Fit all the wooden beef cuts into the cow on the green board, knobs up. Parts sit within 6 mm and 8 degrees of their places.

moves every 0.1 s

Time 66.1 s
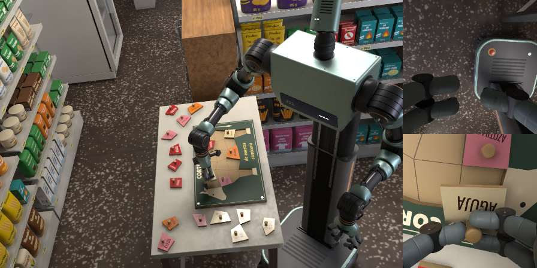C545 R463877555503600497537496407002t500489629i512508630m488509630e507797618 L592873458500600500426500567018t500518629i512483631m488483631e647806514

R503504535500501499500
R502511520
R501516508
R500516502
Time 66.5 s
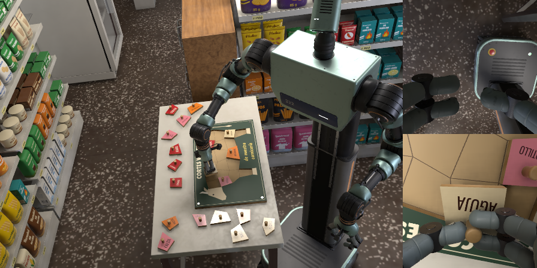C545 R464881566504600496536495407002t500489629i512508630m488509630e505790625 L592873458500600500426500567018t500518629i512483631m488483631e647806514

R500511499
hold
R501500500
hold
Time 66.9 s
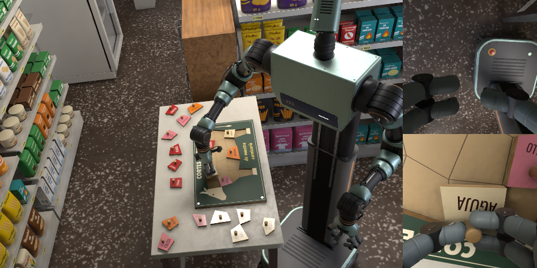C545 R464884565504600497536495407002t500489629i512508630m488509630e507793624 L592873458500600500426500567018t500518629i512483631m488483631e647806514

hold
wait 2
R501499499
hold
hold
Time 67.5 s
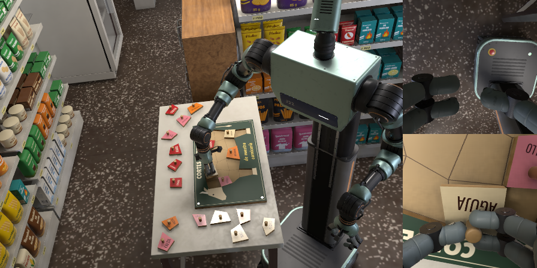C545 R464884565504600497536495407002t500489629i512508630m488509630e507793624 L592873458500600500426500567018t500518629i512483631m488483631e647806514

hold
R501500499499503501500
R502500499498506501500
R502500500498505501500
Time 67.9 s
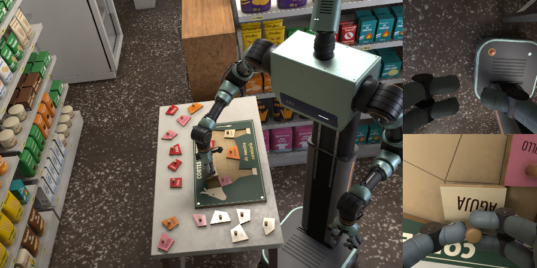C545 R464884565503600495531494405002t500489629i512508630m488509630e508793624 L592873458500600500426500567018t500518629i512483631m488483631e647806514

R501500500
R501502501500501500500
R501504500
R500505500
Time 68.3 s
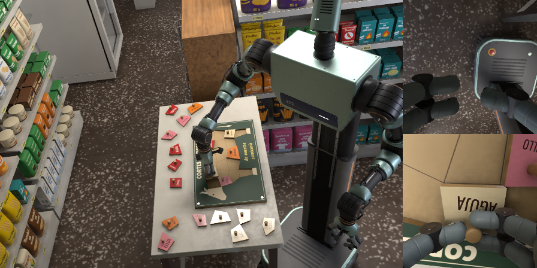C545 R464885565502600494530494405002t500489629i512508630m488509630e508793624 L592873458500600500426500567018t500518629i512483631m488483631e647806514

R499505499
R499505499
R500504499
R500502500
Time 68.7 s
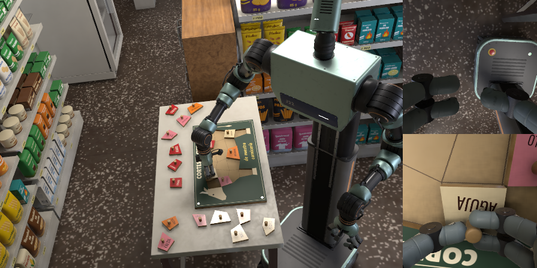C545 R464888565502600494530494405002t500489629i512508630m488509630e509795622 L592873458500600500426500567018t500518629i512483631m488483631e647806514

R500501500
R501501500t500500499i500501500m500500499
R501500500t500497500i500505500m500503500
Rt500495500i500507500m500505500
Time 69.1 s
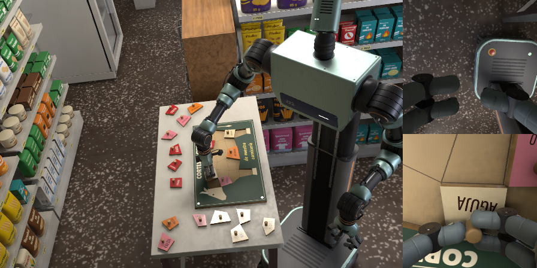C545 R463888565502600494530494405006t500488629i512510630m488511630e509795622 L592873458500600500426500567018t500518629i512483631m488483631e647806514

Rt500496501m500505501
hold
hold
hold
hold
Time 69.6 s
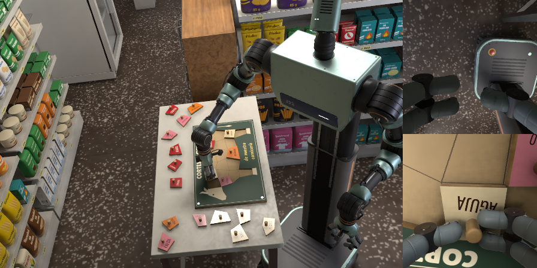C545 R463888565502600494530494405013t500484630i512515630m488515631e509795622 L592873458500600500426500567018t500518629i512483631m488483631e647806514

R501492500t500498500i500502501m500502500
R501484500
R499478501t500498500i500502500
R496477502500499500500
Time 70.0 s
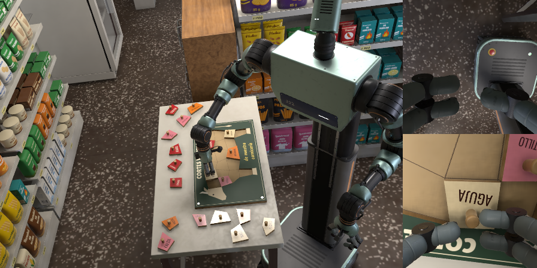C545 R463881565502600494530494405017t500483629i512516631m488516631e507791625 L592873458500600500426500567018t500518629i512483631m488483631e647806514

R488484507500496500500
R477492511500493501500
R465497516501491501500
R457499520501489501500
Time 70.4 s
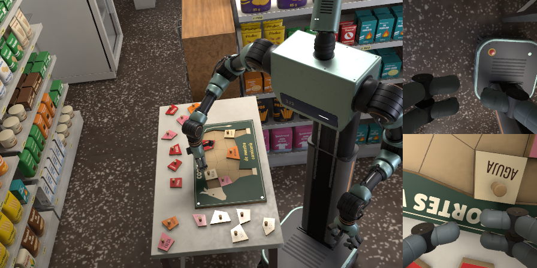C545 R452878571502600495540495408017t500482629i512517630m488517631e498785628 L592873458500600500426500567018t500518629i512483631m488483631e647806514

R454499522502487501500
R452499523502486502500
R454499523502487502500
R456500522502488502500
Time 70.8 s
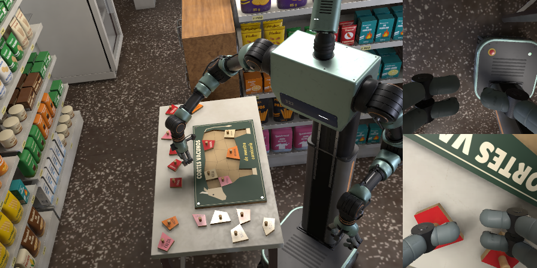C545 R432878582501600498557498418017t500482629i512517630m488517631e490782624 L592873458500600500426500567018t500518629i512483631m488483631e647806514

R463502518502489501500
R473504513501492501500
R485505508501495501500
R494504504
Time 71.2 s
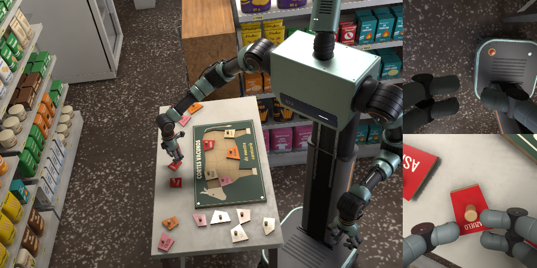C545 R422881587501600500565499424017t500482629i512517630m488517631e486785618 L592873458500600500426500567018t500518629i512483631m488483631e647806514

hold
hold
hold
hold
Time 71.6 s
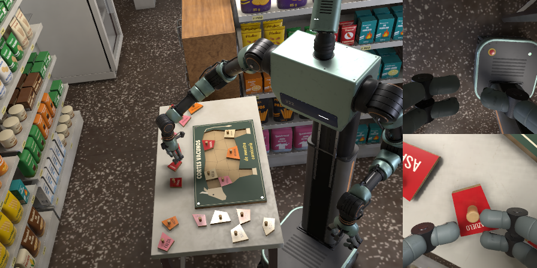C545 R422881587500600500565500424017t500482629i512517630m488517631e486786617 L592873458500600500426500567018t500518629i512483631m488483631e647806514

R502505499
R502512499t500501500m500499499
R501516499i500498500
R501516500t500503500i500496500m500497500
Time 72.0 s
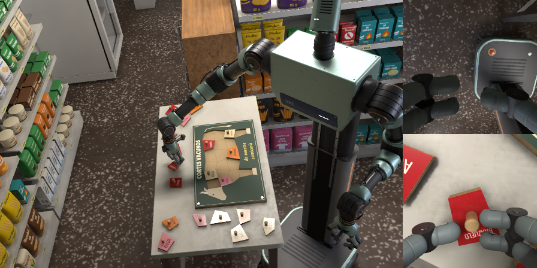C545 R422886587500600500565500424016t500483629i512516630m488516630e487789614 L592873458500600500426500567018t500518629i512483631m488483631e647806514

R501512500t500502499i500499499m500499499
R501507500t500502500i500498500m500498500
R501502500t500501500
hold
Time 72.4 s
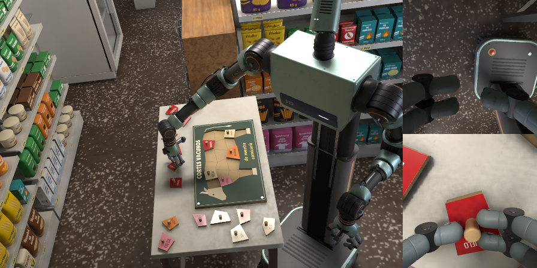C545 R422889587500600500565500424011t500485629i512514630m488514630e487791611 L592873458500600500426500567018t500518629i512483631m488483631e647806514

R501499500i500499500m500499500
Rt500503500i500497500m500497500
Rt500504500i500495500m500495500
Rt500504500
Rt500504500i500495500m500495500
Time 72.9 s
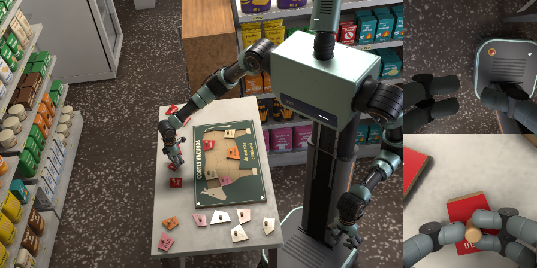C545 R422889587500600500565500424004t500489630i512510631m488510630e487791610 L592873458500600500426500567018t500518629i512483631m488483631e647806514

Rt500499500i500495500m500500501
Rt500500499i500499499m500499499
R501498500t500501499
R501493500t500503499i500500499m500498499
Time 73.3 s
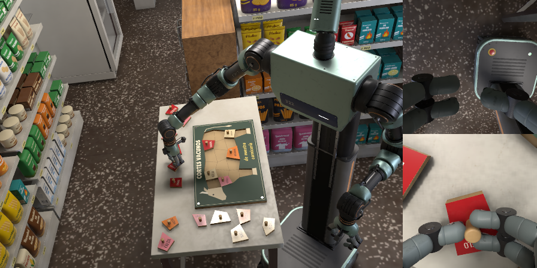C545 R422889587500600500565500424003t500488629i512508630m488509630e487791611 L592873458500600500426500567018t500518629i512483631m488483631e647806514

R502486500
R505477500500501500500
R511472499500503500500i500498499
R525474496499507500500
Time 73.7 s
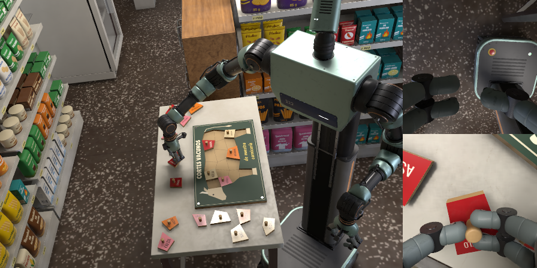C545 R425880586500600500562500422002t500489629i512509630m488509631e487785618 L592873458500600500426500567018t500518629i512483631m488483631e647806514

R538481492499511500500
R549489490499514500500
R553495489499515500500
R554498489499516500500
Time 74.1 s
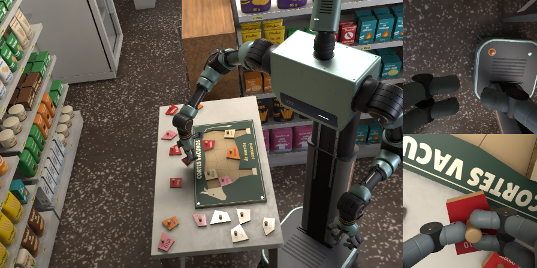C545 R445876581499600499546500411002t500489629i512508630m488509631e490776630 L592873458500600500426500567018t500518629i512483631m488483631e647806514

R553499488499516500500
R552499488499516499500
R553499489499516499500
R554499489499516500500
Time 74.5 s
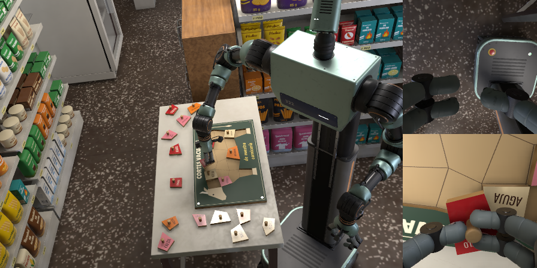C545 R467876576499600498524498403002t500489629i512508630m488509631e499775635 L592873458500600500426500567018t500518629i512483631m488483631e647806514

R553500489499516500500
R552499489499516499500
R554499489499516499500
R552499489499515499500
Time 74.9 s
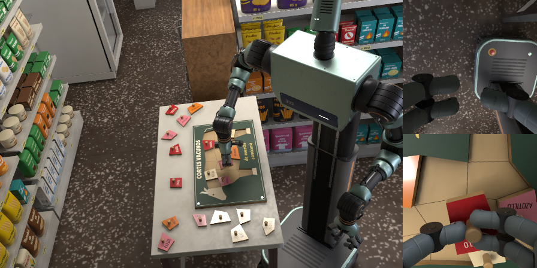C545 R489876570499600497501497400002t500489629i512508630m488509631e517783636 L592873458500600500426500567018t500518629i512483631m488483631e647806514

R553500489499515499500
R545500490499513500500
R538502492499512500500
R524508495500507499500
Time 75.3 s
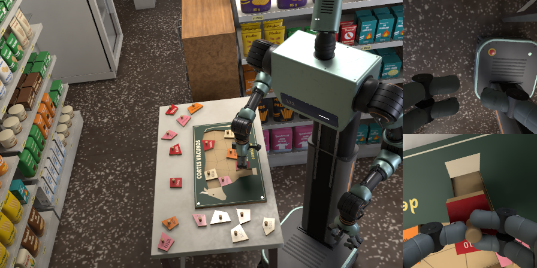C545 R506877566498600496482496402002t500489629i512508630m488509631e544788631 L593873458500600500426500567018t500518629i512483631m488483631e647806514

R512515497500503499500
R503517499
R500514500
R499508500500500500500
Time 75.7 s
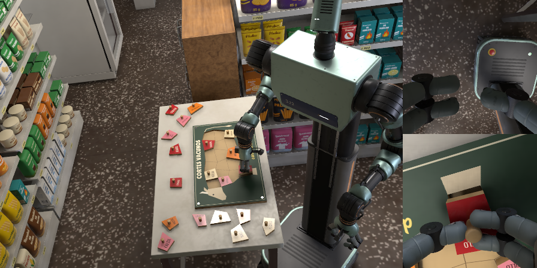C545 R508883565499600496481496402002t500489629i512508630m488509631e550791626 L592873458500600500426500567018t500518629i512483631m488483631e647806514

hold
hold
hold
hold
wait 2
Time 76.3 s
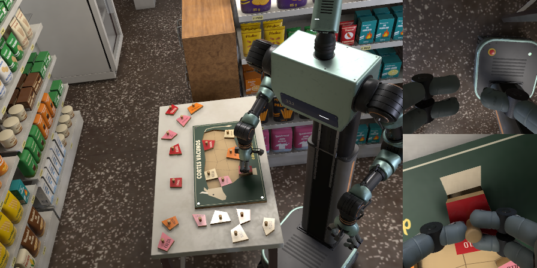C545 R508884565499600496481496402002t500489629i512508630m488509631e551792626 L592873458500600500426500567018t500518629i512483631m488483631e647806514

R500500500
R499500500
hold
hold
hold
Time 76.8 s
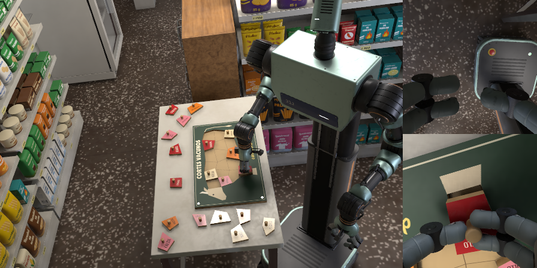C545 R507884565499600496481496402002t500489629i512508630m488509631e550792626 L592873458500600500426500567018t500518629i512483631m488483631e647806514

R500501499500499502500
R500502499501498503500
R501503500501498502500
R500504500
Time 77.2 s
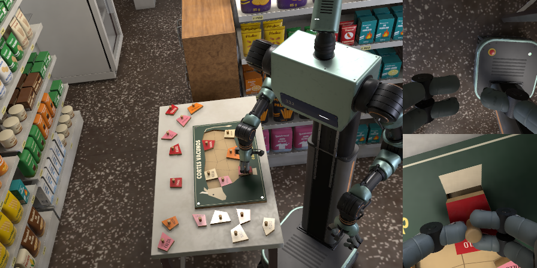C545 R508885565496600497483496401002t500489629i512508630m488509631e552792624 L592873458500600500426500567018t500518629i512483631m488483631e647806514

R501506500
R501506500
R502505500
R502504500
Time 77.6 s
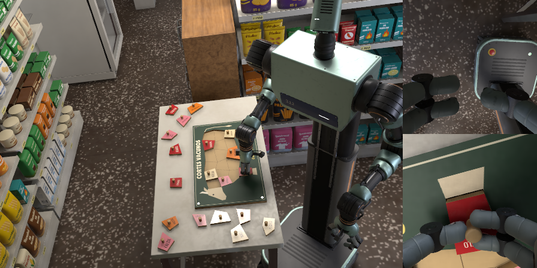C545 R508887565496600497483496401002t500489629i512508630m488509631e553793623 L592873458500600500426500567018t500518629i512483631m488483631e647806514

R502503500
hold
Rt500500499i500501500m500500499
R500500500t500497500i500504500m500503500
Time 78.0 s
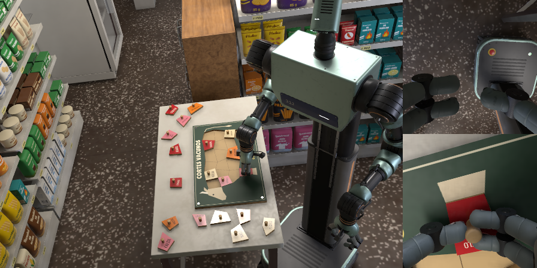C545 R508888565496600497484496401002t500489629i512508630m488509631e554793623 L592873458500600500426500567018t500518629i512483631m488483631e647806514

Rt500495500i500506500m500505500
Ri500506500m500505500
Rm500504500
hold
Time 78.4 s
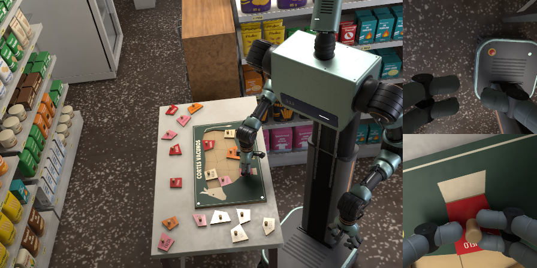C545 R508888565496600497483496401012t500485629i512514630m488514630e554793623 L592873458500600500426500567018t500518629i512483631m488483631e647806514

Rm500501500
hold
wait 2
R500492500t500498500i500502500m500502500
R500484500
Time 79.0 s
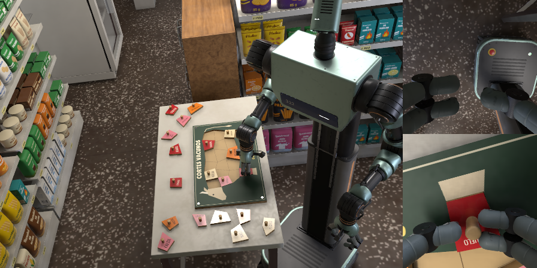C545 R508887565496600497483496401014t500484629i512515630m488515630e554793623 L592873458500600500426500567018t500518629i512483631m488483631e647806514

R499478499
R497477496
R491484488
R483493478
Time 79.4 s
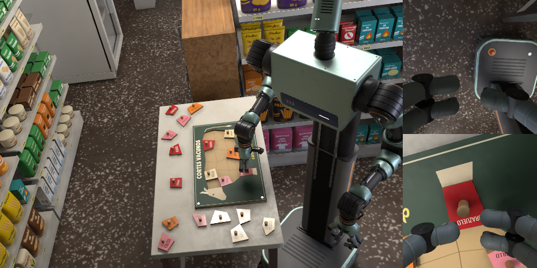C545 R506878562496600497483496401017t500482629i512517630m488517631e552792625 L592873458500600500426500567018t500518629i512483631m488483631e647806514

R474498467500501499500
R468499460501501499500
R465499457
R466500457501501499500
